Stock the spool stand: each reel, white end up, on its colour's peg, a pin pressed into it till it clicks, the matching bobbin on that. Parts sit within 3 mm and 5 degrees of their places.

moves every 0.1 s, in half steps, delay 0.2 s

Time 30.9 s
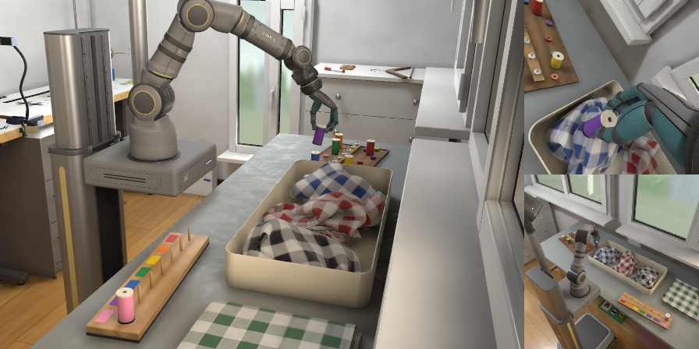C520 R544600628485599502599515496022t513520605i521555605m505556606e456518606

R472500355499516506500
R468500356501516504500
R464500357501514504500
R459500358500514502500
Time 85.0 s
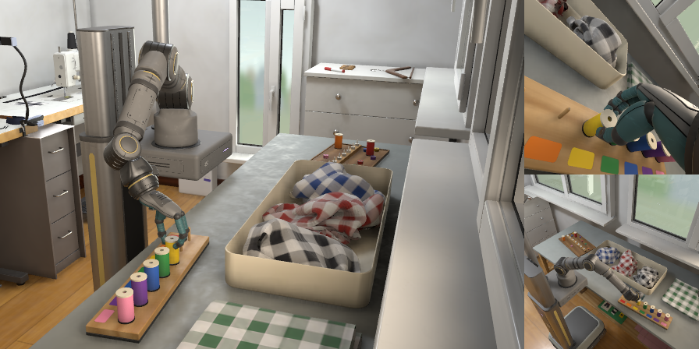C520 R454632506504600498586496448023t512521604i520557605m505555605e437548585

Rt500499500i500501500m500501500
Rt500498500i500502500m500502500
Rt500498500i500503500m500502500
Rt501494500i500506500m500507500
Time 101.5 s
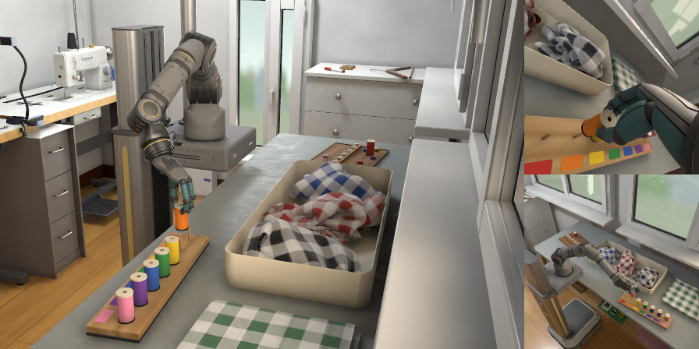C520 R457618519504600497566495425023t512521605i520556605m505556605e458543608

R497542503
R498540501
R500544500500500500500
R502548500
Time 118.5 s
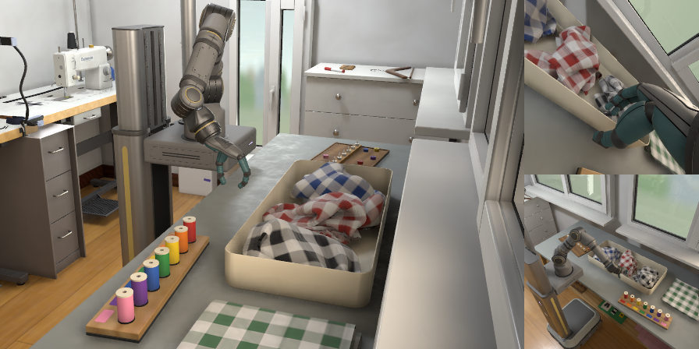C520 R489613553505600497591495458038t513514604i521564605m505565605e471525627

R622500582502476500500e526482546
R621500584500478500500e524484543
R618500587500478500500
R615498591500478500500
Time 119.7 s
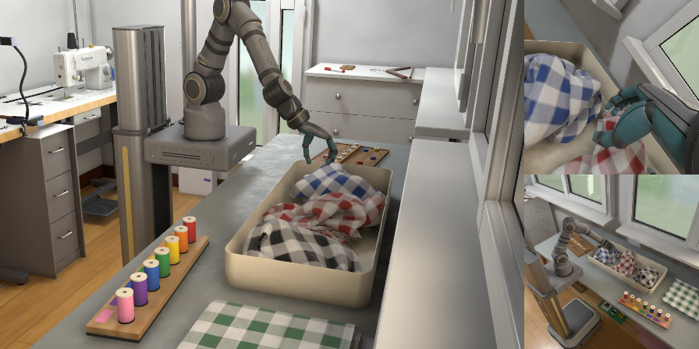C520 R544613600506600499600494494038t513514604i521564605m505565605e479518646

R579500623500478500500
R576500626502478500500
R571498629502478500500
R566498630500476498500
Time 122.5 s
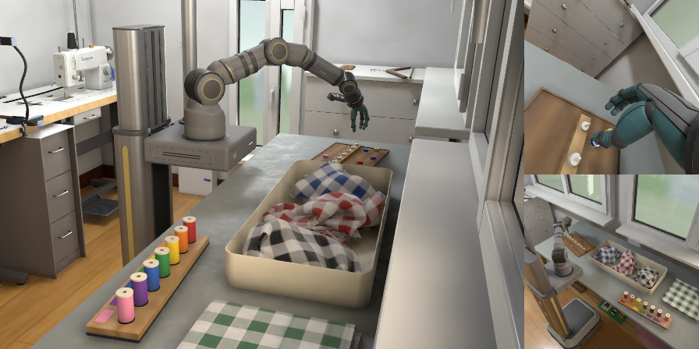C520 R594630747503600503569496572038t513514604i521564605m505565605e511555695

hold
hold
hold
hold
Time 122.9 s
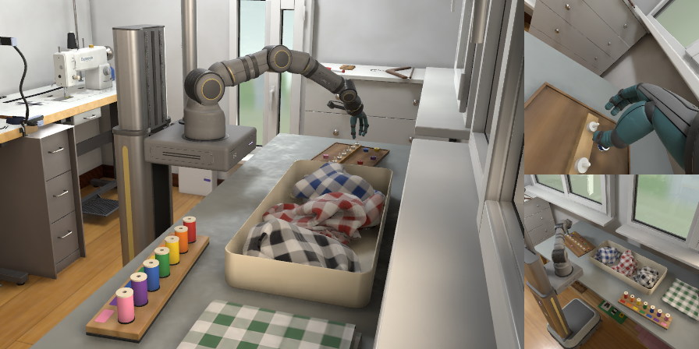C520 R595633748504600504568495573038t513514604i521564605m505565605e512557694

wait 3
R499500498
hold
hold
R499498498
hold
R499500498t500503500i499498500m500498500
R498518500t500505500i499496500m500495500
R498536500
R498546500t499504500i500496500m500495500
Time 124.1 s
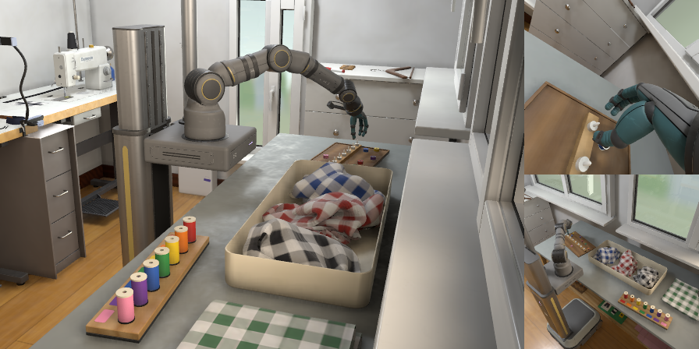C520 R594634748504600504568495573034t513516604i520562605m505563605e512557694

R500540498t499504500i500496500m500495500
R500524498t500504500m500495500
R500510498t500504500i500496500m500495500
Rt500504500i500497500m500495500
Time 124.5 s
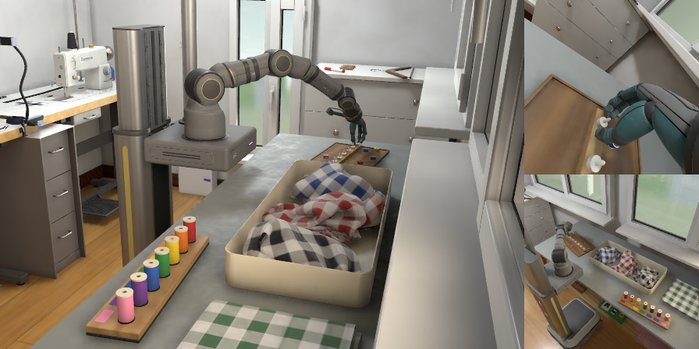C520 R594641748504600504568495573024t513521604i520558605m505557605e513562694

Rt500504500i500496500m500495500
Rt500504500i500496500m500495500
Rt500504500m500495500
Rt500504500i500496500m500495500
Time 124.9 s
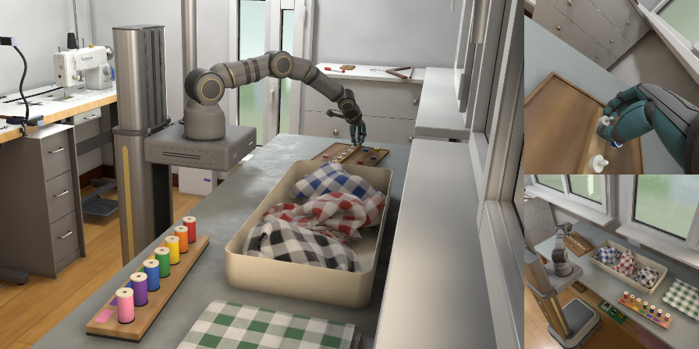C520 R594641748504600504568495573015t513525604i520553605m505551605e513562694

Rt500499500i500496500m500499500
Rt500499500m500501500
R500498498i500496500
R499486498t500506499i500499500m500496499
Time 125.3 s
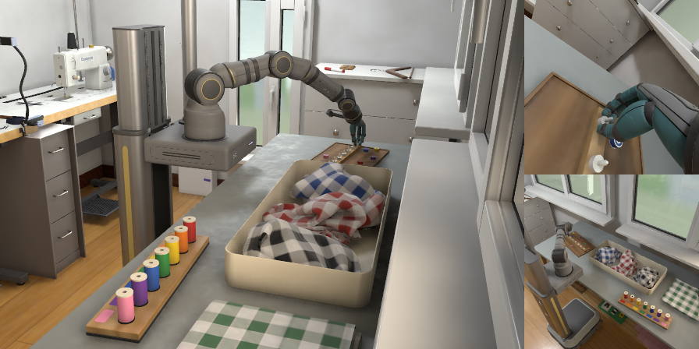C520 R594641748504600504568494573012t513525605i520550605m506549606e513562694

R499468498t501511497i499497499m500494498
R499444496498502500500e483464510
R498422491500508500500t500510497i499496498m499495497
R494400476500514500500t500510497m499494497
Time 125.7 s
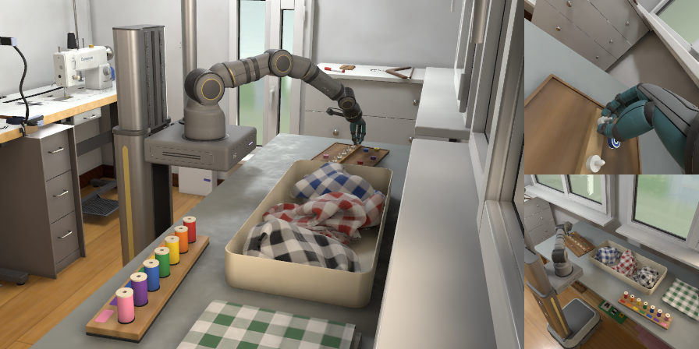C520 R594638748504600504569495572009t513527604i520549605m506548606e512559694

R490384458500518500500i499495498
R483386430500520500500
R477402403500520500500t501511496
R472428382500522500500t501513496i499494498m500493497
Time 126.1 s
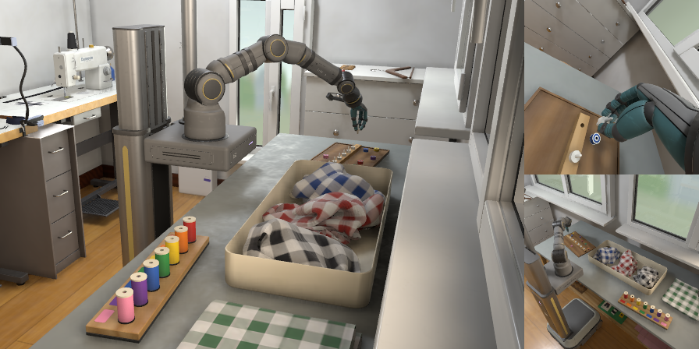C520 R593621742504600503575494566009t513527604i520549605m505548605e506545694

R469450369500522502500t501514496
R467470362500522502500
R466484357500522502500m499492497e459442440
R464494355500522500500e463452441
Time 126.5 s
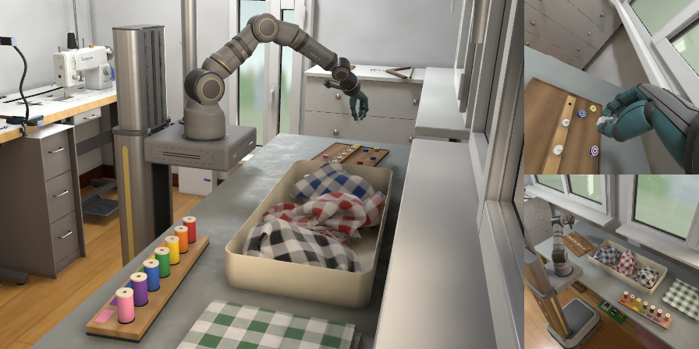C520 R588611723505600503582494557009t513528604i520549605m506548605e499530684

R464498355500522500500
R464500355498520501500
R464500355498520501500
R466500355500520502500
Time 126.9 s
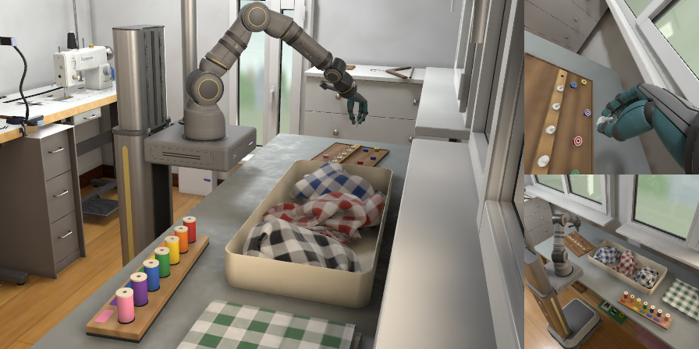C520 R583610699505600503589494546008t513528604i520549605m505548606e493523674

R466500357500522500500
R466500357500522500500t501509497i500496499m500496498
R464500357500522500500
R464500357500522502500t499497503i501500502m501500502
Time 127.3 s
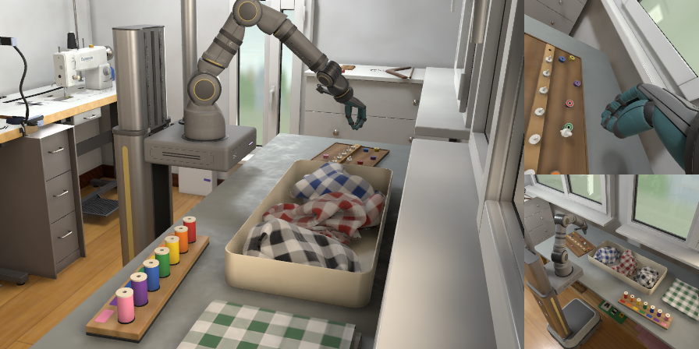C520 R577610676506600502593494535000t514537602i519545604m505542603e488519665

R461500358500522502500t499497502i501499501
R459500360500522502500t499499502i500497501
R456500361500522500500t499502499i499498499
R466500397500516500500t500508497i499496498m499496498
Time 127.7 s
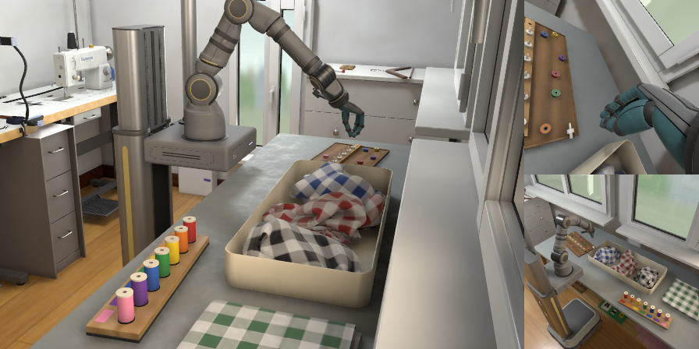C520 R571610653505600501597495523000t514535604i520545605m506542605e484517659

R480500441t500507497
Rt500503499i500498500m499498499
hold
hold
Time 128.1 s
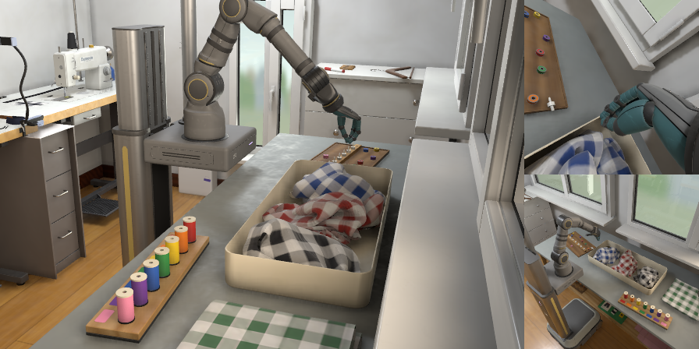C520 R567610640506600501598494516000t514537604i520544605m505541605e482517656

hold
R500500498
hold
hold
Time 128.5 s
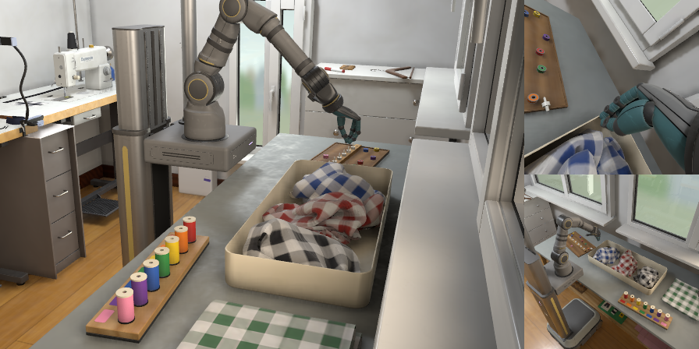C520 R567610640505600501599495516000t513536604i520544606m505541605e482517656

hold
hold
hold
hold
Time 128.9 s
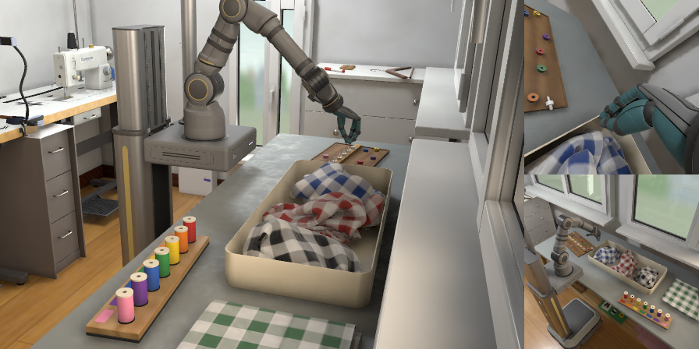C520 R567610640505600501599495516000t513536604i520544606m505541605e482517656

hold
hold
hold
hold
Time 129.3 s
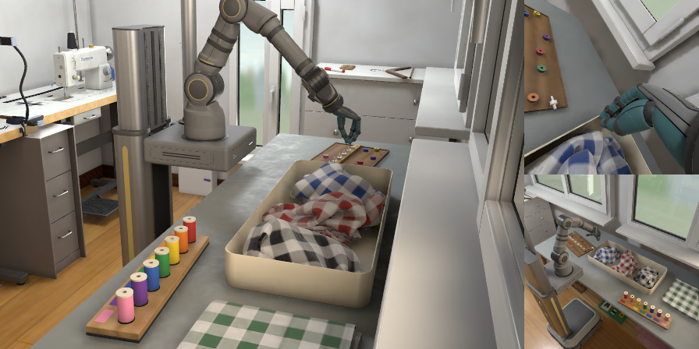C520 R567610640505600501599495516000t513536604i520544606m505541605e482517656

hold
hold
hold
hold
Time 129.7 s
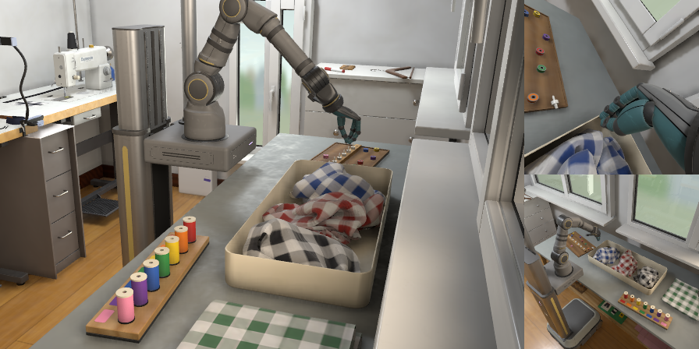C520 R567610640505600501599495516000t513536604i520544606m505541605e482517656

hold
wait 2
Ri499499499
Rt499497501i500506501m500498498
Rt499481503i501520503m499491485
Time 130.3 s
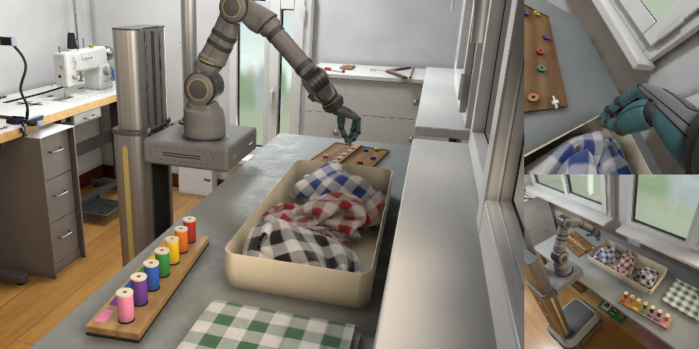C520 R567610640505600501599495516000t513536604i520544605m505541605e482517656

Rt499470503i498531502m499490470
Rt498465500i495535499m500497464
Rt501471497i495526496m501504473
Rt501479496i496516496
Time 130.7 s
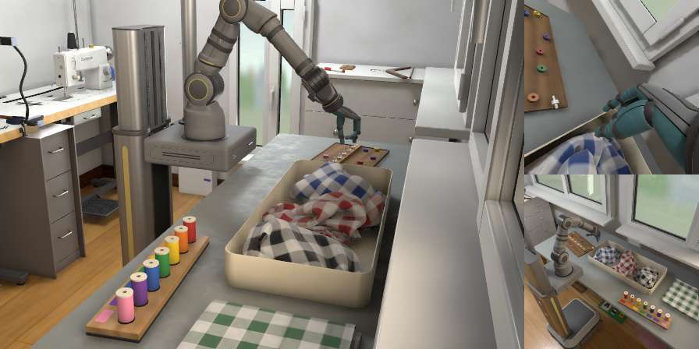C520 R567610640505600501599495516029t512510607i519573608m504531576e482517656

Rt501488497i496507497
hold
R501500502500502502500t500505500i498497500
R506502518493508511500t499512501i499491500
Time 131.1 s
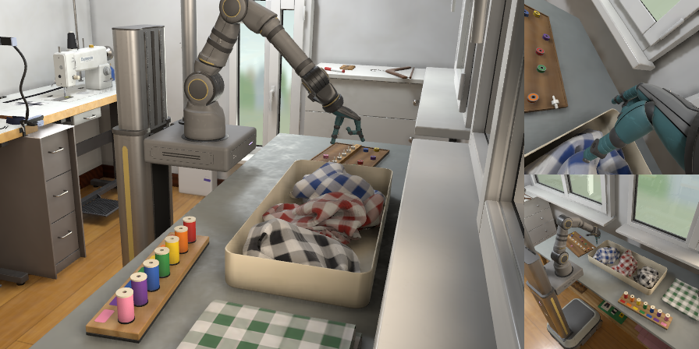C520 R567610640505600501598495516058t513490603i513586605m505536563e482517656

R514504536486514521500t500515501i500489500
R521506549479520528500t500513500
R526508554476522529500t500512500i500492499
R524512551475526525500t500512500i500489500
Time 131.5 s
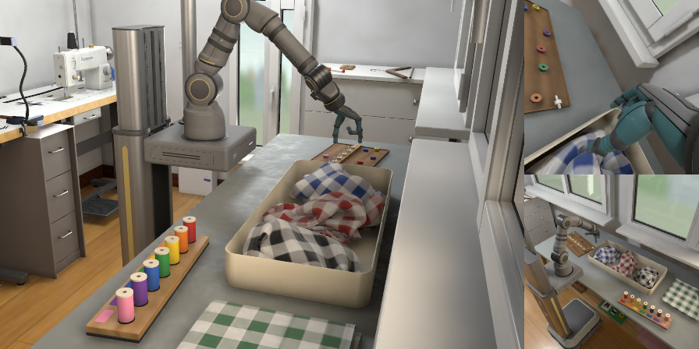C520 R568611644496600495599505511038t513504605i513574606m505536563e484517661

R522518551476526523500t500511500i500488500
R521526549477526519500t500502500i500497500m500500499
R519532546478526515500t500507499i500493499m500500498
R516538541477524509500t500501500i500497500m501500500
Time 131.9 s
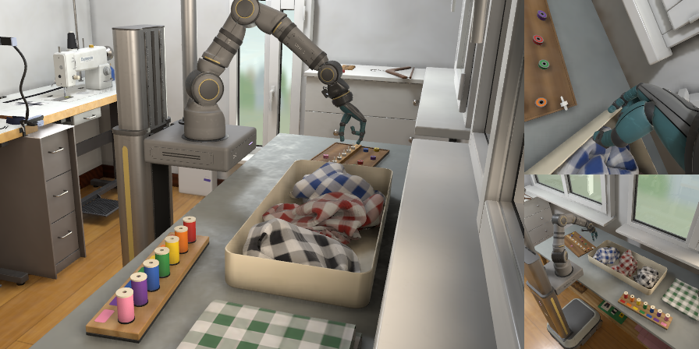C520 R571614652481597484598519495021t513516605i513563605m505536563e490522676

R514544536479524503500
R511548532478520499500t500506499i501492499m500500499
R508552525477520494500t500501500i500498500m499500500
R505554520476516490500i500501500
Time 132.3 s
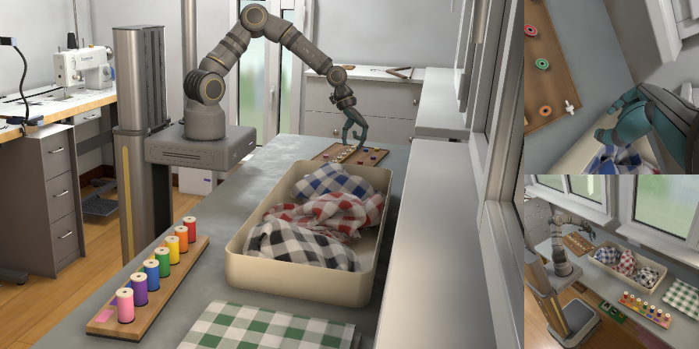C520 R573620658474593475596521480017t513518604i513559605m506536562e495530690

R504554516475516485500m500500501
R503556513473514483500
R501556511471512483500
R500554506477508484500
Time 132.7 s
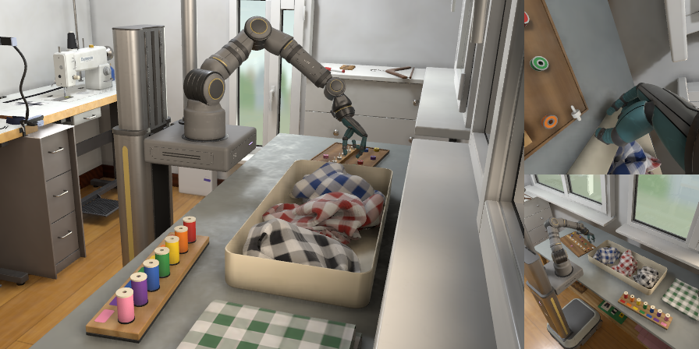C520 R574629661477591465594511468016t513519604i513560605m505536562e496541703

R499548504484504488500
R500532500491502494500
hold
hold
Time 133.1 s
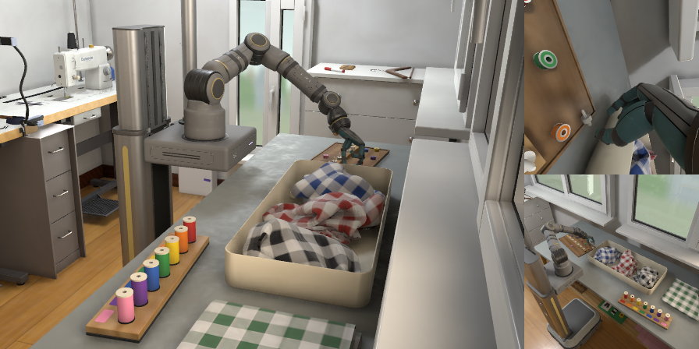C520 R575637662482588455593501464017t513519604i513560605m505536562e495553713

hold
R499500498
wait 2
R500510500
R500520502
R500528502
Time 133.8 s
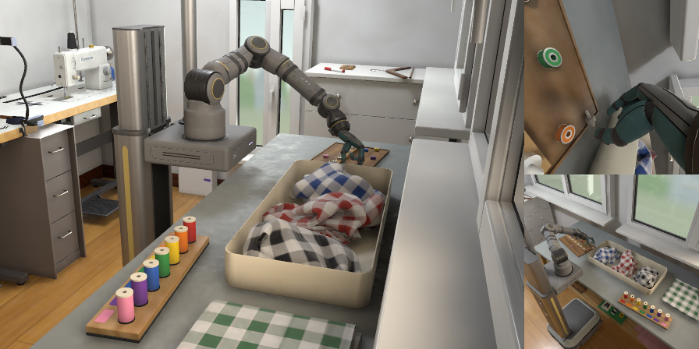C520 R575638662482587455593500464017t513519604i513560605m505536562e495555713

R500528500
R500526498
R500524498
R500518498
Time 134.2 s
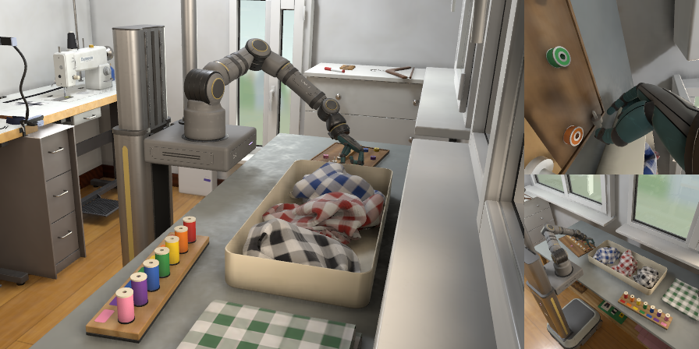C520 R575642663482587455593500464017t513519604i513560605m505536562e496558714

hold
R499502498
hold
hold
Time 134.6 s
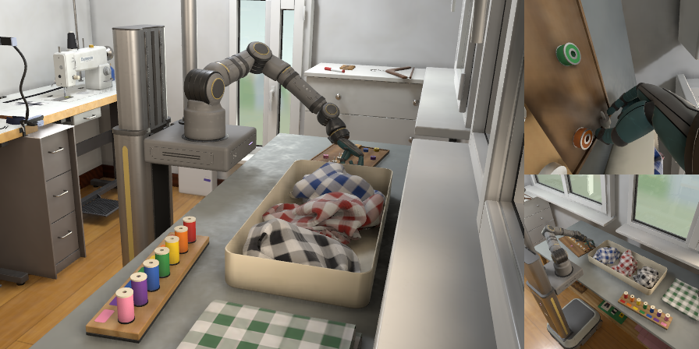C520 R575645663482587455593500464017t513519604i513560605m505536562e496559714

hold
Rt500505500i500496500
hold
Rt500505500i500495500
Rt500504500i500495500
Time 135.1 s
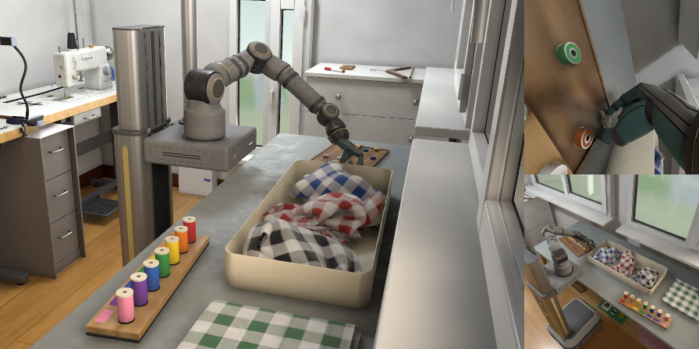C520 R574645663482587455593500464012t513522604i513557605m505536562e496559714

Rt500503500i500495500
Rt500503500i500495500
Rt500504500i500495500
Rt500501500i500499500
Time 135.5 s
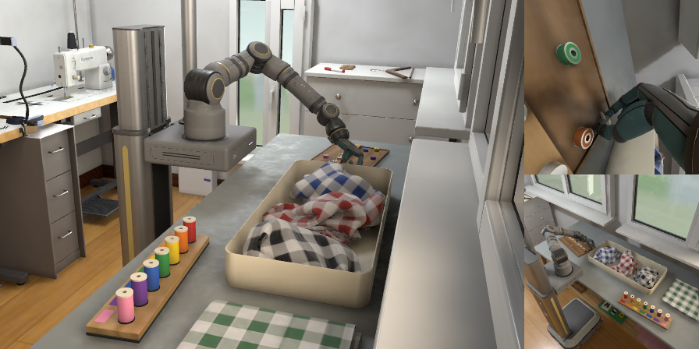C520 R575645663482587455593500464006t513526604i513552606m505536562e496559714

Rt500505498i501494498
Rt501510497i502489496m500500498
Rt501514495i502486494m500500497
hold
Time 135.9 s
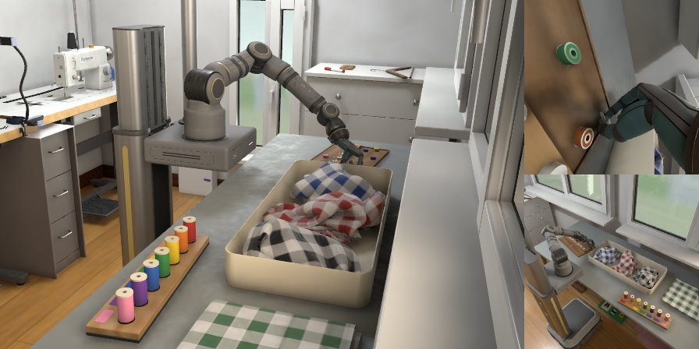C520 R575645663482587455593500464004t513526604i513550605m505536562e496559714

R500492498t501515495i502487495m500500497
R500480498m500500497
R500462498
R500442498m500500497
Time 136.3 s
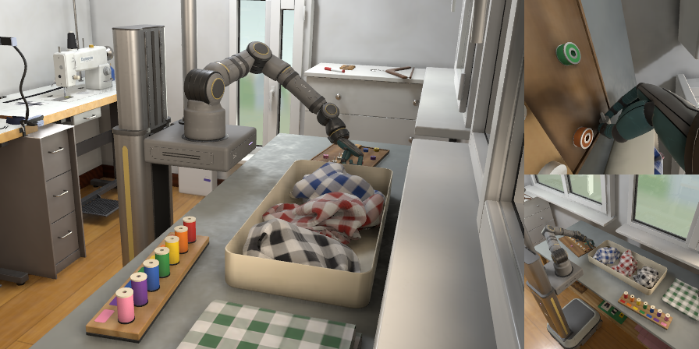C520 R575644663482587455593500464004t513527604i513550605m505536558e496558714

R500426498
R499414498
R499426498m500500498
R499452498
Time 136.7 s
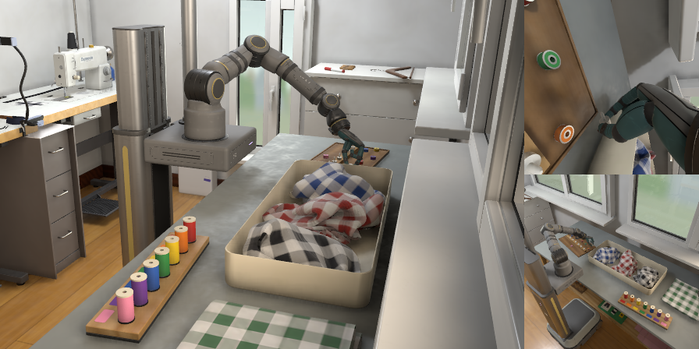C520 R575634663482588455593500464004t513527604i513550605m505537555e493551713

hold
Rm500501499
R500498498
hold
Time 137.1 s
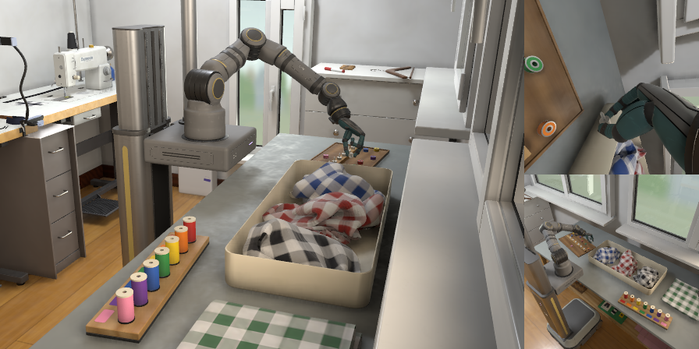C520 R574628663482587455593500464004t513527604i513550605m506537553e492548712

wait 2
R498464491504506499500
R495430480507510498500
R484398457516522496500
R472394429524530496500e482422448
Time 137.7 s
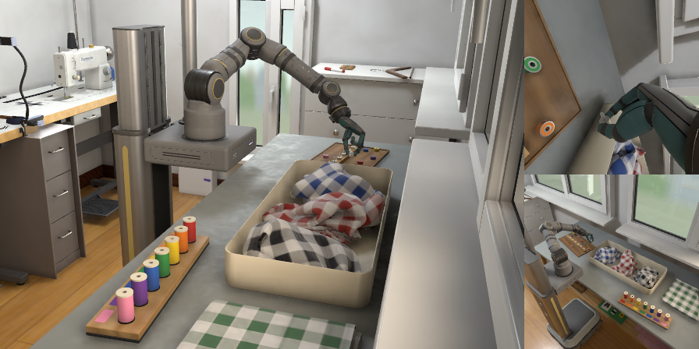C520 R574623662482588457592500462004t513527604i513550605m506538553e491545711

R461408402531534493500
R452430379532536494500
R445456367533534492500
R442474360533534490500
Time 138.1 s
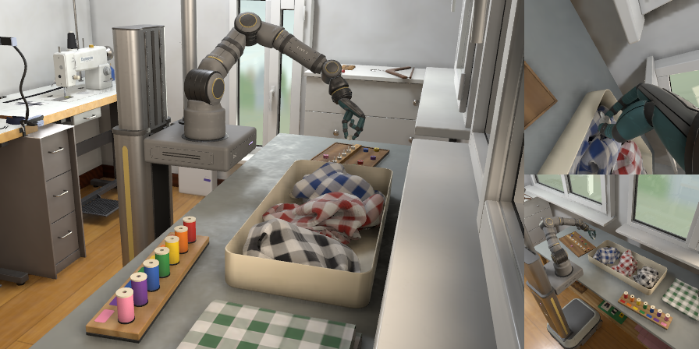C520 R569608649479594473585504447004t513527604i513550605m506538553e488532701

R439488357534532488500
R436494358532530485500
R432498361533528484500
R427500364532528481500
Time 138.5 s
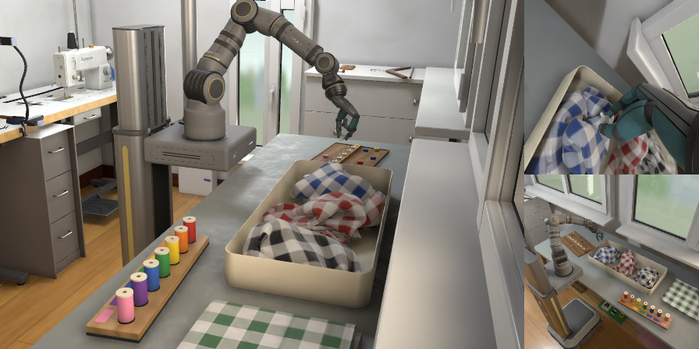C520 R559605627482598496574511434004t513527604i513550605m506538553e488522684

R422500367530526479500
R415500370529526476500
R410498372525524473500
R403500375524524471500
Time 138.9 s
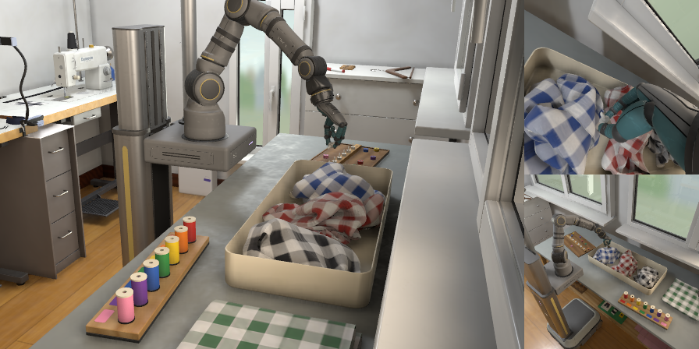C520 R548605606494599515565516426004t513527604i513550605m506538553e484517666

R398500380520524468500e476500430
R395502385518526467500
R389502390515526465500
R386502395513528464500
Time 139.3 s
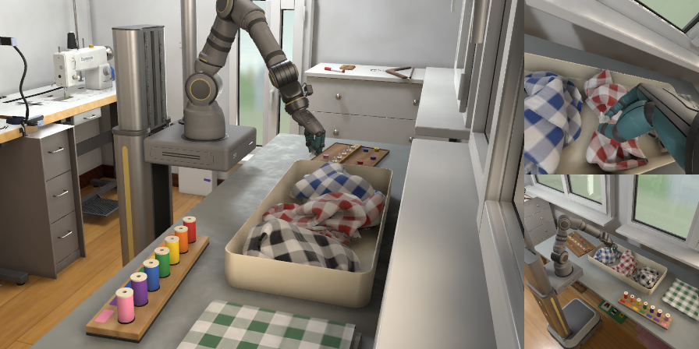C520 R532605587513595528557515419004t513527604i513550605m506538553e479516653

R383502399509528463500
R380502404507530463500
R378502410505532462500
R376502418503534462500
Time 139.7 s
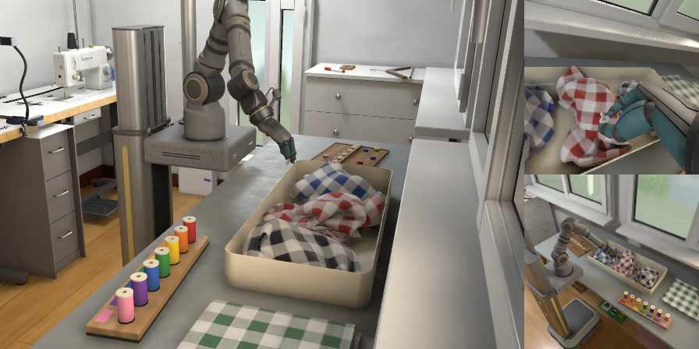C520 R514605570537588530546511412004t513527604i513550605m506538553e477519642

R377502422501536463500
R380502427499536465500
R383504432499538465500
R386506435498538467500
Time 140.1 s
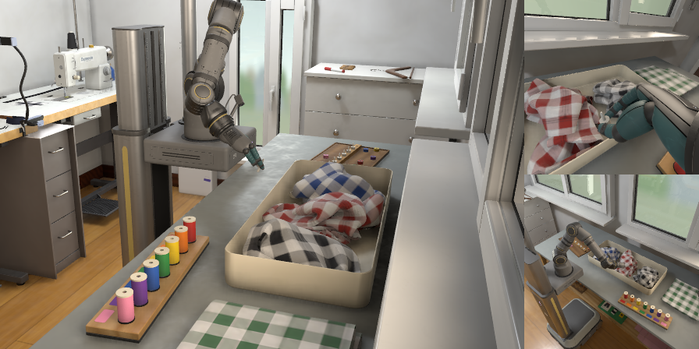C520 R495605557560577522530504405004t513527604i513550605m506538553e474523631

R388510435498540468500t502514495m500500499
R392516436497542470500
R396528439499542471500
R402540445499544471500
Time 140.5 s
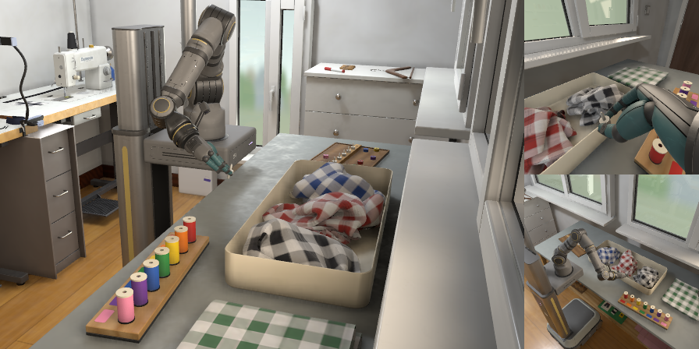C520 R477606545576565506509499400004t513527604i513550605m506538553e468529621

R412558449499544473500e469562443
R428576459500542475500
R450584471500532484500
R471578483
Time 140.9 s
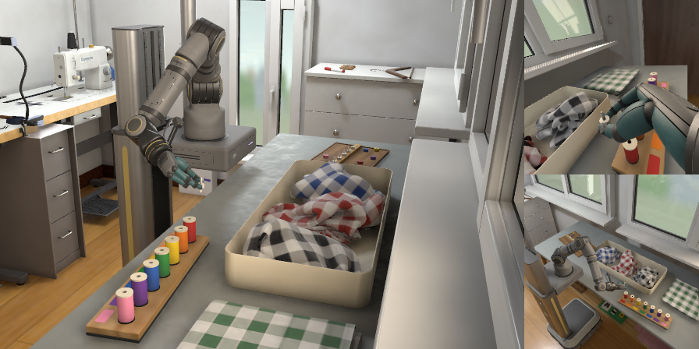C520 R462614536585552486484500401004t513527604i513550605m506538552e462539611

R487554493
hold
hold
hold
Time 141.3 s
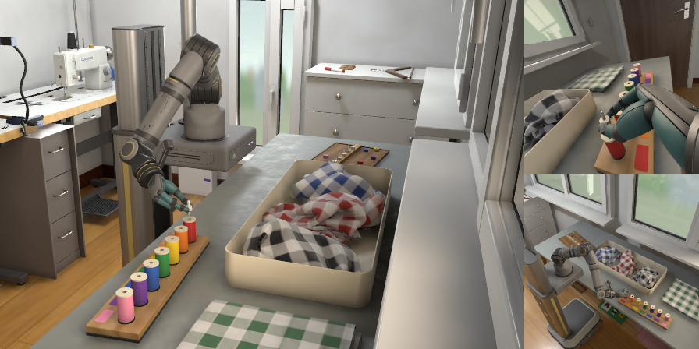C520 R458624533585548480477501403004t513527604i513550605m506538552e460546606

hold
hold
hold
R503500503
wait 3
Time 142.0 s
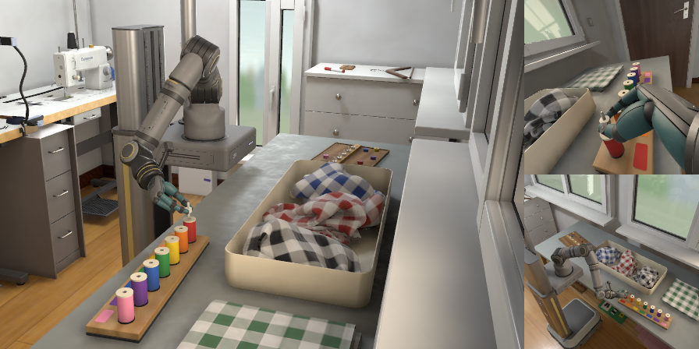C520 R458625533585548480477500403004t513527604i513550605m506538552e460546606

hold
R502502499
R502506499
R502510499
R502512500
R502512500
